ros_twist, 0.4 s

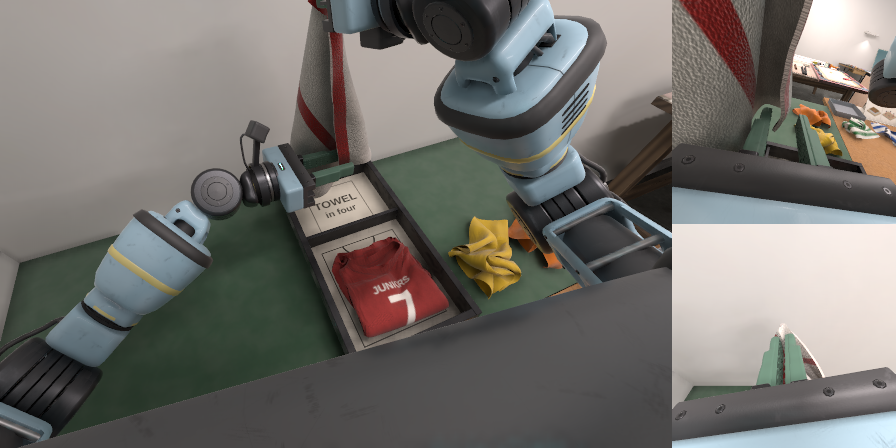R 552 -125 1277, 92 29 -25, 30 -95 0, 5. L 524 -134 1044, 20 -98 -8, -98 -20 0, 30. Base. Head -15 52. Camera 131 -19 1397, 59 -16 -79, -26 -97 0

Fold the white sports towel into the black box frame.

right_twist: {linear: {x: 0.000, y: 0.000, z: 0.000}, angular: {x: 0.00, y: 0.00, z: 0.00}}
right_gripper: {position: 0.004}
left_twist: {linear: {x: 0.009, y: -0.015, z: -0.005}, angular: {x: 0.00, y: 0.00, z: 0.00}}
left_gripper: {position: 0.024}
cmd_vel: {linear: {x: 0.000, y: 0.000}, angular: {z: 0.000}}
head: {pan: 0.00, tilt: 0.00}
